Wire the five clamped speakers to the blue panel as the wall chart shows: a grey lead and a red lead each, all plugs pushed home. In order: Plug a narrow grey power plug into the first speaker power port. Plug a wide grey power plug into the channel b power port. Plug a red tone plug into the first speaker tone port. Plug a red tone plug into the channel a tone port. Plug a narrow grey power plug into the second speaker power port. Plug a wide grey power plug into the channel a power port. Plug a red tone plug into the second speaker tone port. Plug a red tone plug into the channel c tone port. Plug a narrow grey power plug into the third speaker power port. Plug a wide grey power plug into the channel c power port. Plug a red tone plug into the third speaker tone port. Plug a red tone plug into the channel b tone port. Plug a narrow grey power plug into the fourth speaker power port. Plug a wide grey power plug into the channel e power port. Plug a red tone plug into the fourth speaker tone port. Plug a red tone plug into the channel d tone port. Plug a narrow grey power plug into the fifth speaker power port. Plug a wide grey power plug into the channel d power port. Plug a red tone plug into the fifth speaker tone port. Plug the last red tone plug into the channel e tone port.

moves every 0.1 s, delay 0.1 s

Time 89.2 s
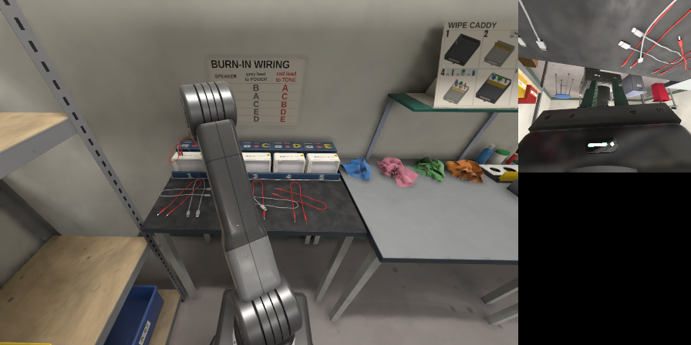C538 R473626394527576441591500541026e474535351 E503538

R547517503494491496500
R539525503492491495500
R530530502492492495500
R518530501494494495500
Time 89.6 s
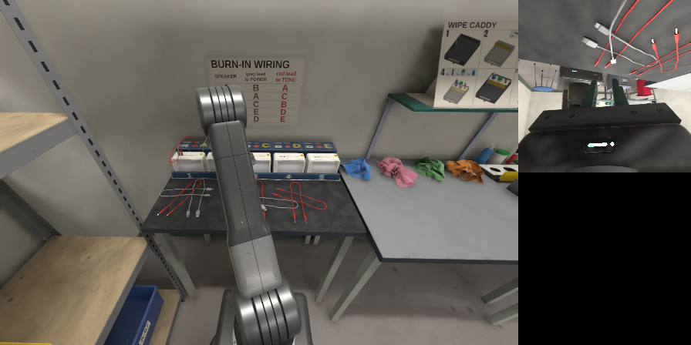C538 R492634396538569438585500553026e478540357 E503538

R509524500495496496500
R503514499
R501505499499499499500
hold
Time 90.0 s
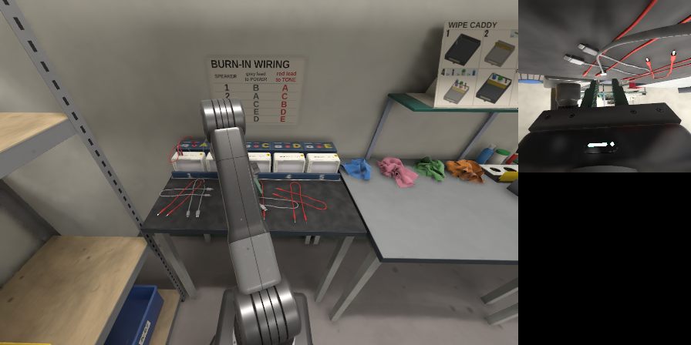C538 R498644396545561436581501558026e477547364 E503538

hold
hold
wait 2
R506504490501499500500
R512509482502498501500
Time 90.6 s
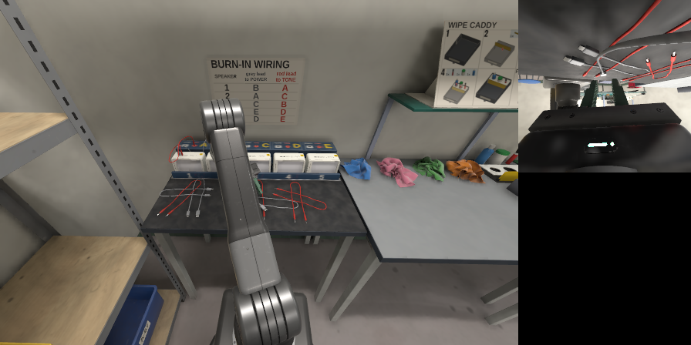C538 R498644396546561436581500559026e476548365 E503538

R513511480501498501500
R510512484501498500500
R507512489
R504509494
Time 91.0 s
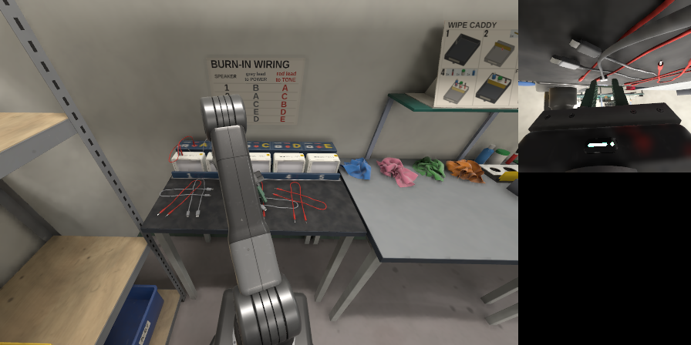C538 R503650388548562438579499561026e478545363 E503538

R502505497
hold
hold
R500499499500500500474
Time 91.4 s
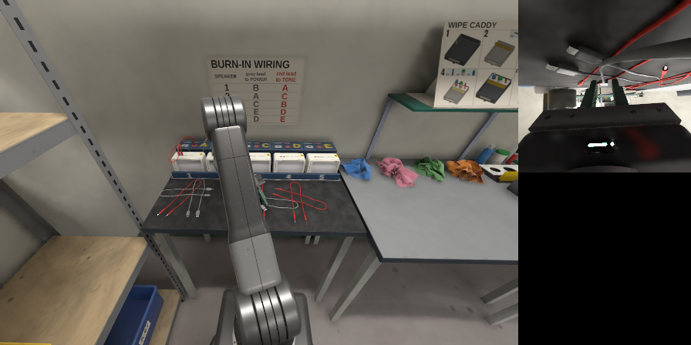C538 R503652387548563438579499561026e478545363 E503538

hold
hold
hold
hold
hold
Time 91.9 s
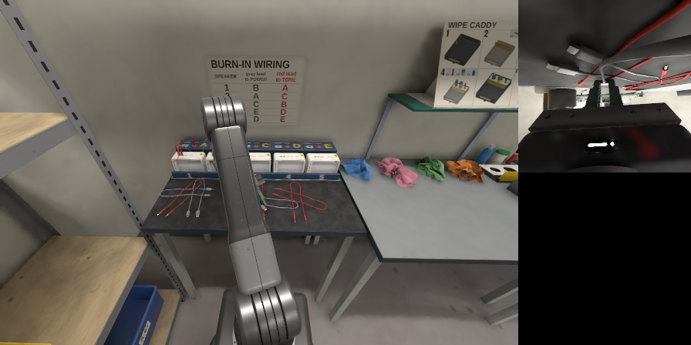C538 R503652387548562438579499561014e478545363 E503538

hold
hold
R497485502502501502500
R493470506504502504500
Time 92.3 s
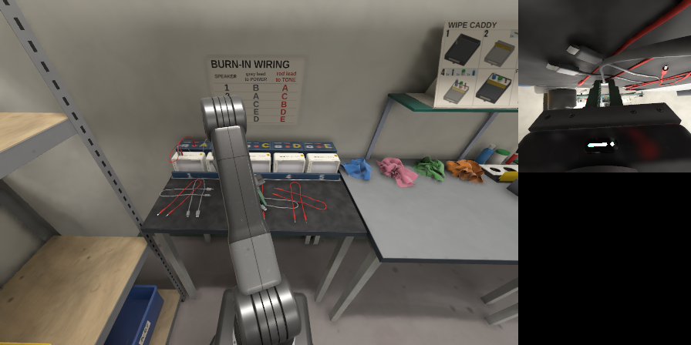C538 R503651387548563438579499561014e478545363 E503538

R486460511508504505500
R479458516510505507500
R473459521512506508500
R469462525513507509500
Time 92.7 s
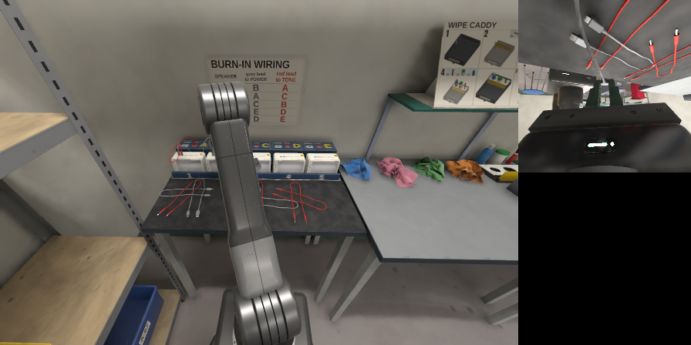C538 R495634394538574445583499556014e480536354 E503538

R467467527514508509500
R466471528515508509500
R465474528515508509500
R464476529516508508500
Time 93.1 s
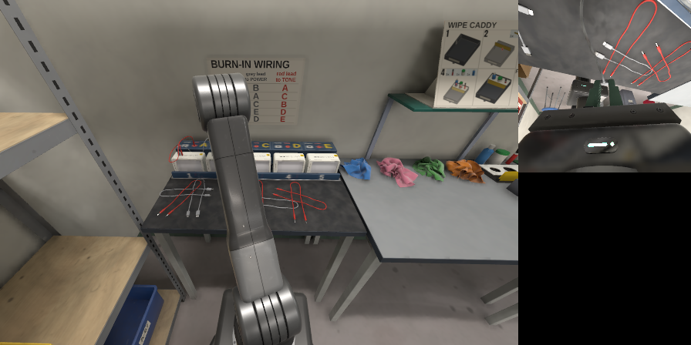C538 R480620406522589459589499546014e480531347 E503538

R463480530516507508500
R462482530516507507500
R462484531517508507500
R461486532517508507500
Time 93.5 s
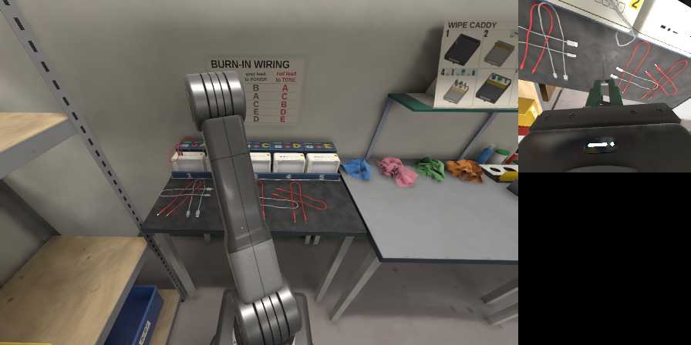C538 R464611420508598480594499535014e478529344 E503538

R460488532517508506500
R460490533518507505500
R459491534518507505500
R459493534518508504500
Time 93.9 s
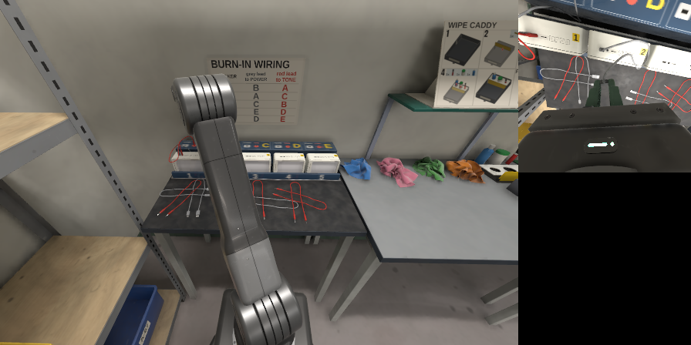C538 R446606435499600505597500524014e473531344 E503538

R458496535518508504500
R458498535518507503500
R458501536518507502500
R457504536518507502500
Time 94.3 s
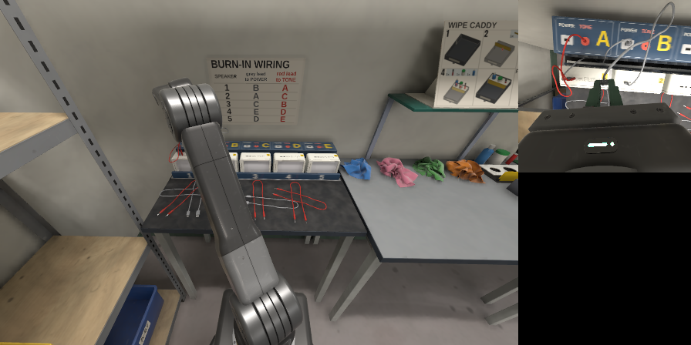C538 R427604451497595531599500512014e465536347 E503538

R458509536518507502500
R461514534518507501500
R467521529515506501500
R473526523512504500500
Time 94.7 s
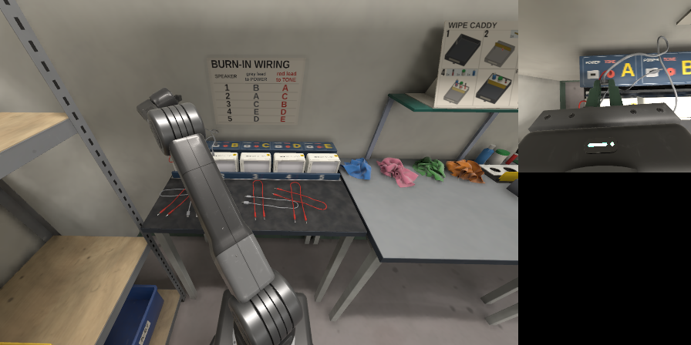C538 R410609466500584554600500501014e453547352 E503538

R484526515508502500500
R492524506504501500500
R499513501
R501505499
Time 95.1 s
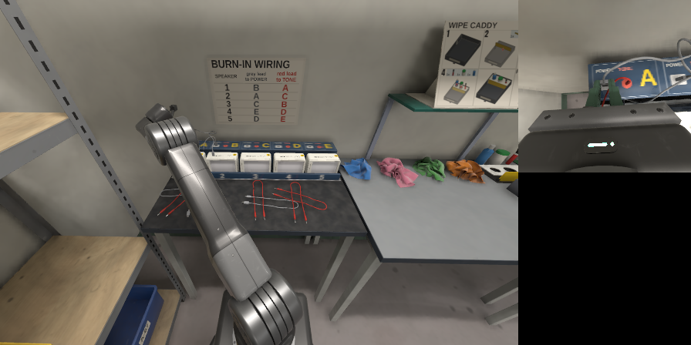C538 R403620472502579562600500497014e447557356 E503538

hold
hold
hold
hold
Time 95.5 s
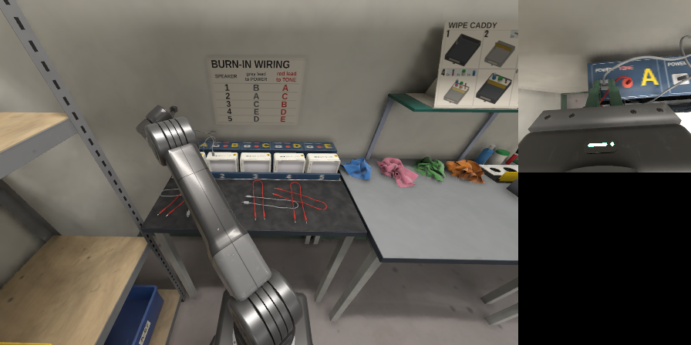C538 R403620472502579562600500498014e446557357 E503538

hold
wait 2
R501501500
R501504500
R501505500
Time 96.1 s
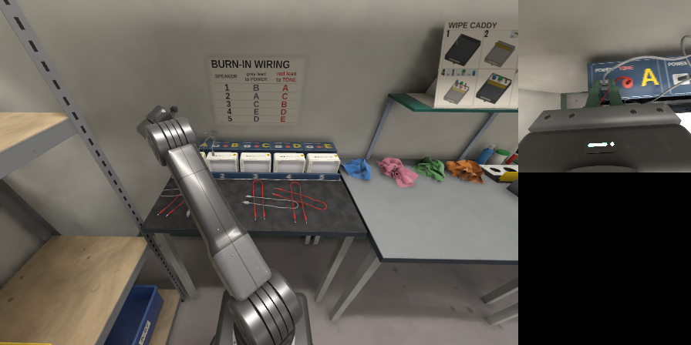C538 R403621472502579561600500498014e446557357 E503538

R501505499
R501506499
R501507499
R501509499
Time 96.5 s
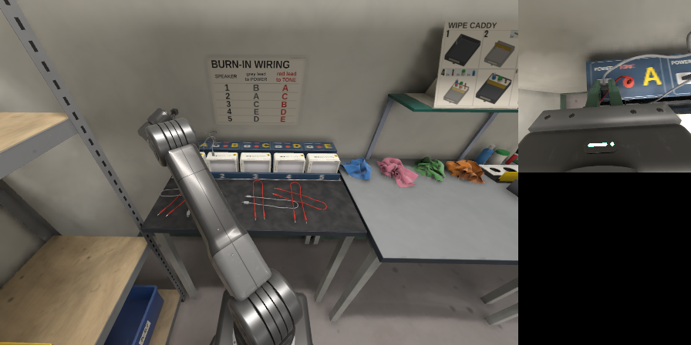C538 R403623472502579562600500498014e446558357 E503538

R501511499
hold
hold
hold
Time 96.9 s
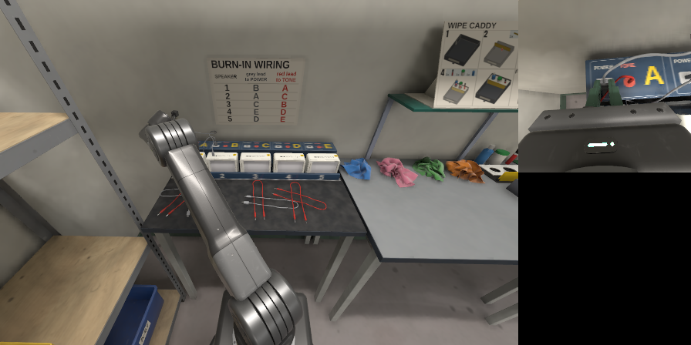C538 R403625472502578562600500498014e446558358 E503538

R501503499
R501501499499500500515
R501501499499500500509
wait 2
R501500499
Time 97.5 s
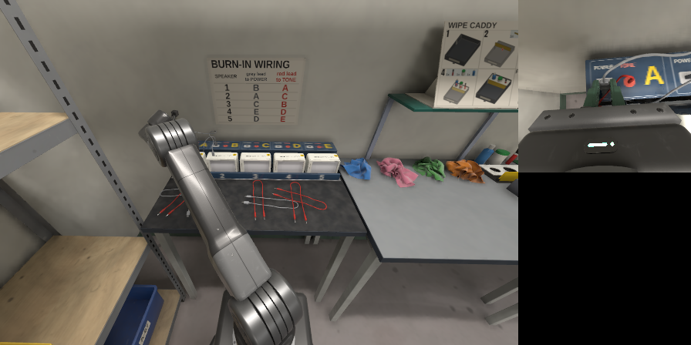C538 R403625472502579562600500498024e446559357 E503538

hold
R501498498
R501489491
R500476481498500501500
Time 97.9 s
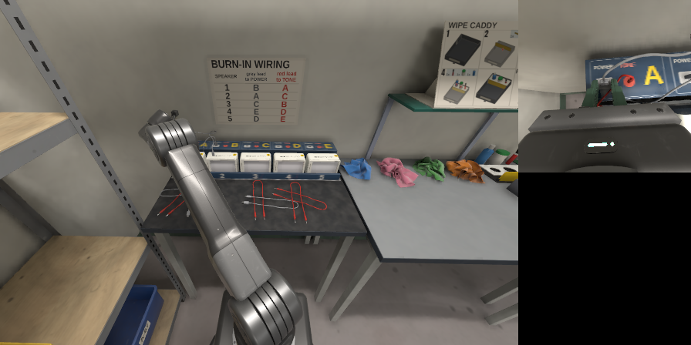C538 R403625471502579561600500498023e446558357 E503538

R500462473495500501500
R501456469491501500500
R501453469486501500500
R502455470481501500500
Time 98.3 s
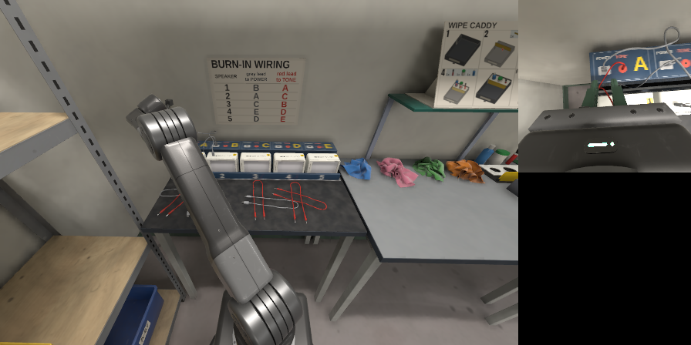C538 R403608460502584553600500497023e448549351 E503538

R510465474479504501500
R520476479480508502500
R530486483482512502500
R537493484484515502500
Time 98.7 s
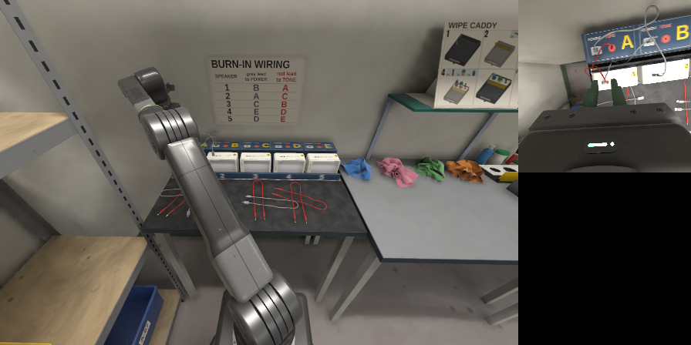C538 R409595450503596527599501489023e450550352 E503538

R540497485486517503500
R543498485487518503500
R545501485488519504500
R545502485489519505500
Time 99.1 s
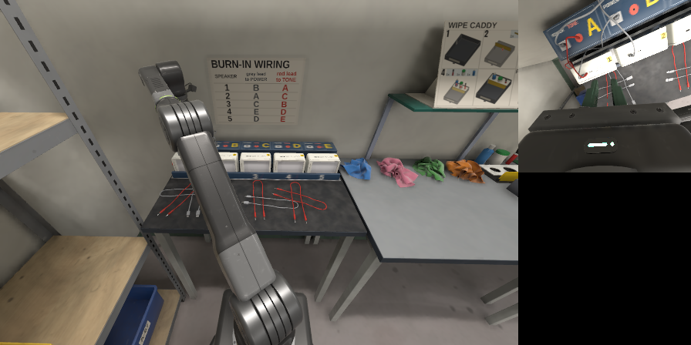C538 R426594444502600506593500463023e458546354 E503538

R546503485489518505500
R547504485490518506500
R548505485491519506500
R549505485491519507500
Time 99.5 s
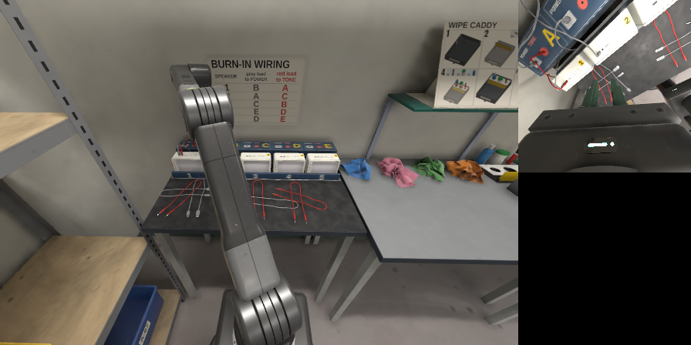C538 R446596437493599491579500438023e471538352 E503538

R549506485492518508500
R550507485493518508500
R552509484493519508500
R553510484494519509500
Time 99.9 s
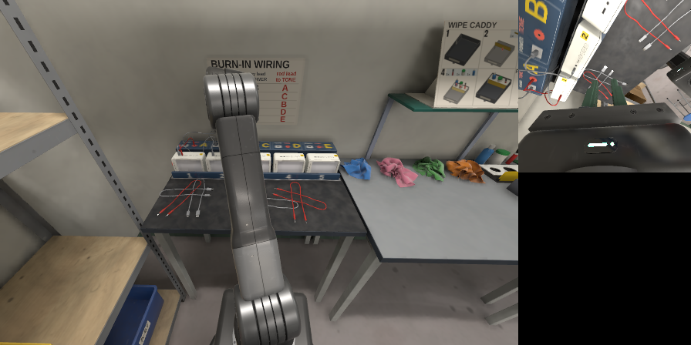C538 R467600431477596484558500419023e485531349 E503538

R553511485495519509500
R553512485495519509500
R552515485496518510500
R551516485497518510500
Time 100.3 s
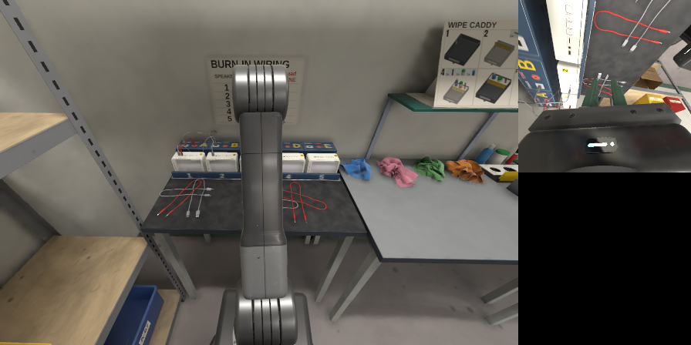C538 R490605424459590486532500405023e499526344 E503538

R550518484498519510500
R549521485499519511500
R546524487499518511500
R543528488500518511500
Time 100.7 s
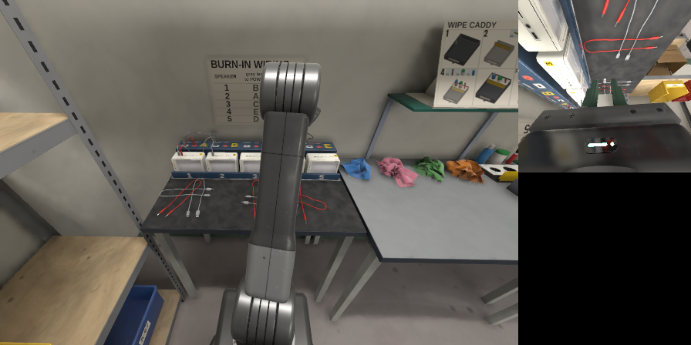C538 R512614418442581498504500400023e512525341 E503538

R539533488501518511500
R534537489501518511500
R526539492502516510500
R519539494503514509500
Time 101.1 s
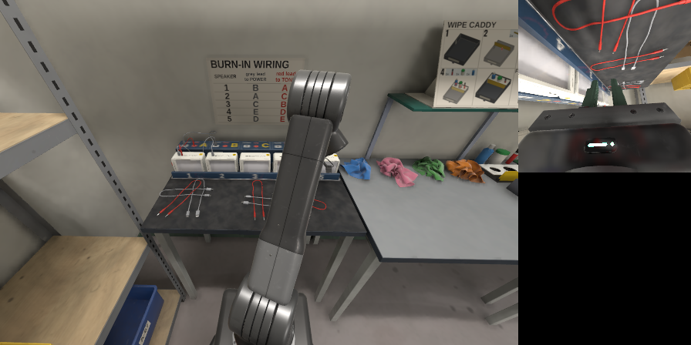C538 R528630414430570516476499403023e526529343 E503538

R511535496502511507500
R505528498502508505500
R501515499501505503500
hold
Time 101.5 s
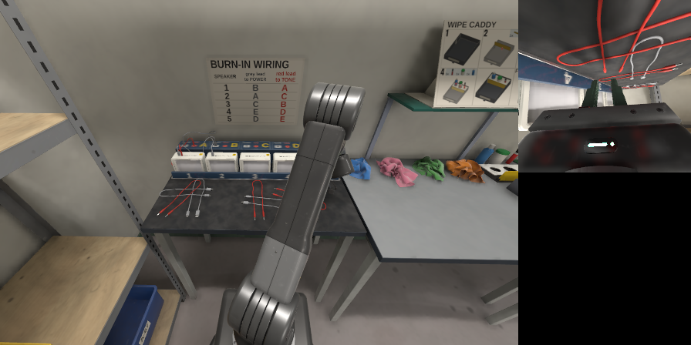C538 R533644413427562530462500407023e536535347 E503538

hold
hold
R499500499
hold
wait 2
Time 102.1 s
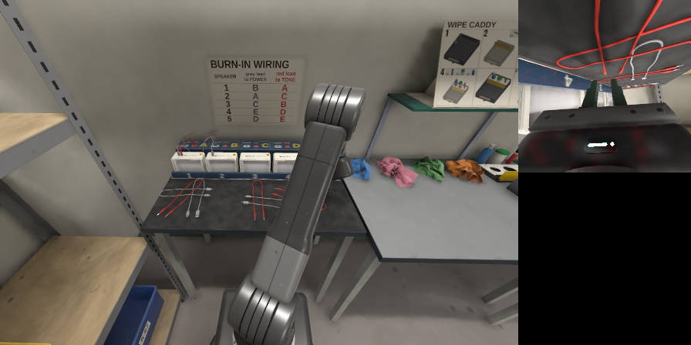C538 R533644413427562530461499408023e537536348 E503538

hold
hold
R498499499
R497499499
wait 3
R489505504
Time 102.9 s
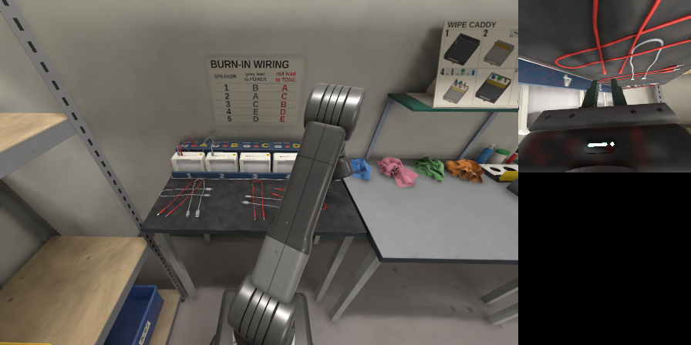C538 R532644412427562530461499408023e537536347 E503538

R479511508501499500500
R477514508
R481514506
R487512503
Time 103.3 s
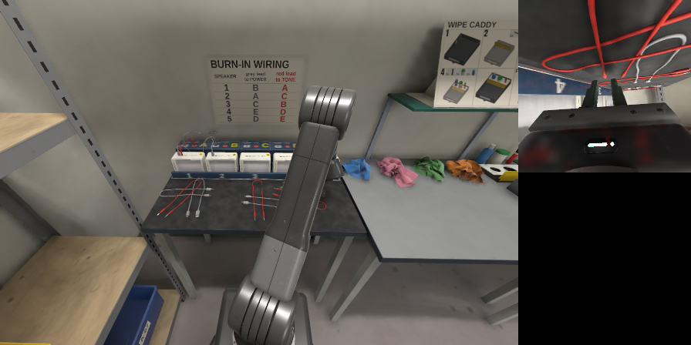C538 R525649416427561530462500407023e534538351 E503538

R492510501
R497505500
R499501500
hold
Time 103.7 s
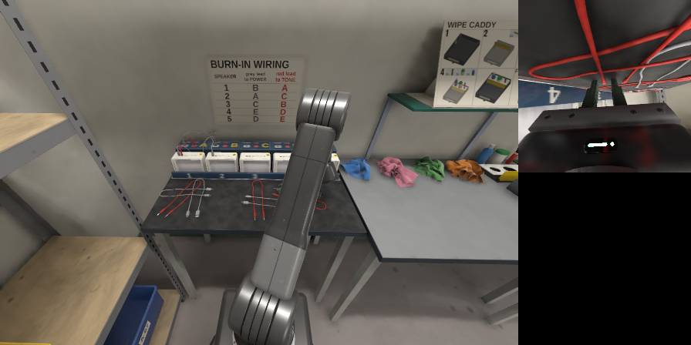C538 R522653417427561530462500407023e534540354 E503538

R499500500500500499477
hold
hold
hold
hold
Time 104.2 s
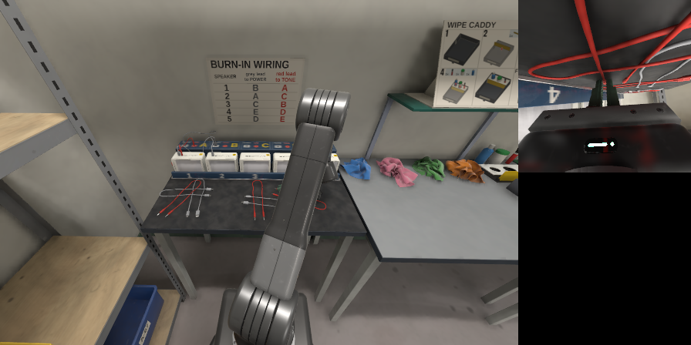C538 R522653417427562530462500407006e533540354 E503538

hold
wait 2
R501489498499496498500
R503477497498491496500
R505469495497486495500
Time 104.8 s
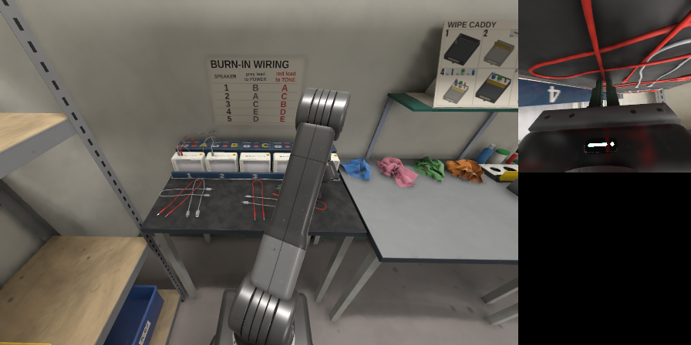C538 R522651416427563528464500407006e533539353 E503538

R507468493496483494500
R509468493496482493500
R509468492497481493500
R509469492498480493500
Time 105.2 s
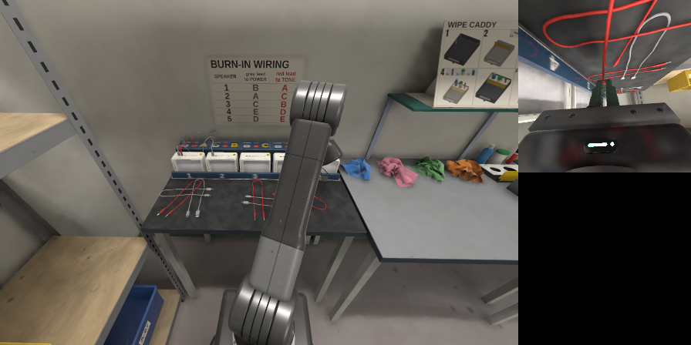C538 R526638414429570507487497401006e529535350 E503538

R509471492498480493500
R509473492498480493500
R509473492499480493500
R509473491500480493500
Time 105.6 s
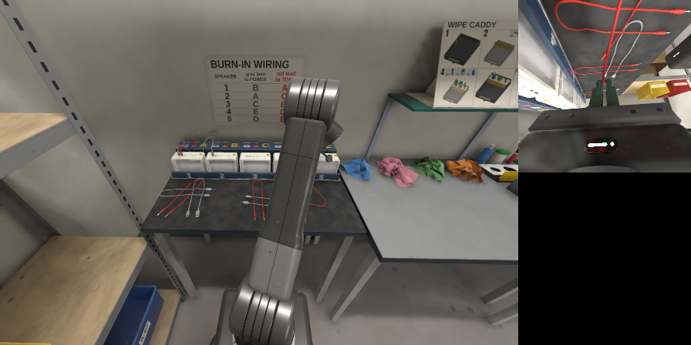C538 R530625411439577485517494402006e525533349 E503538

R509474491500480492500
R510475492500480492500
R510475492501480493500
R510475491502480493500
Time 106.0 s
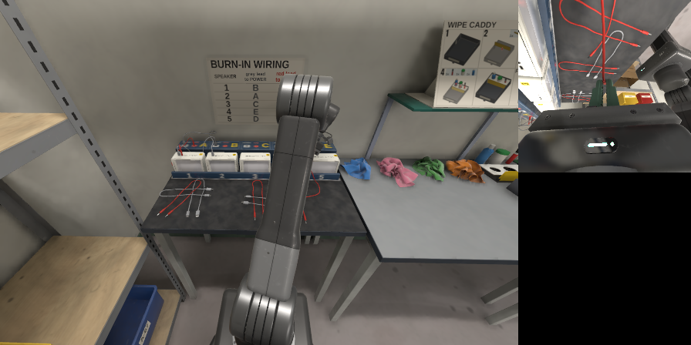C538 R534613408455584468545490411006e521531348 E503538

R509474491502481493500
R509475492502481493500
R510476492503480493500
R510475492503480493500
